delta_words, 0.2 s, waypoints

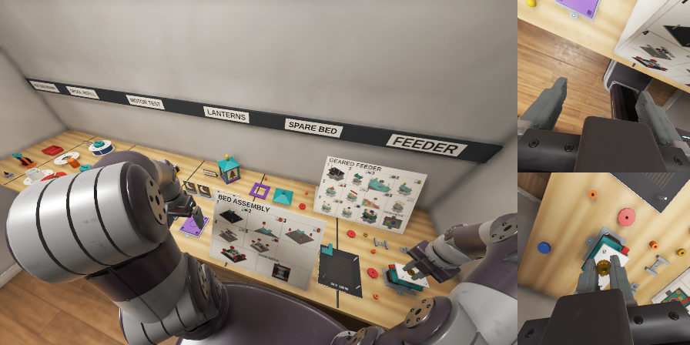R 513 631 192, 1 100 0, -43 0 91, 18. L -241 514 304, 0 100 1, 100 0 -9, 94. Base. Camera 1586, 0 69 73, 100 0 0

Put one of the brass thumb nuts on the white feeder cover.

R right 4 down 3 away 2 tipaway 0 close 18 L right 5 away 2 tipaway 0 B501499500
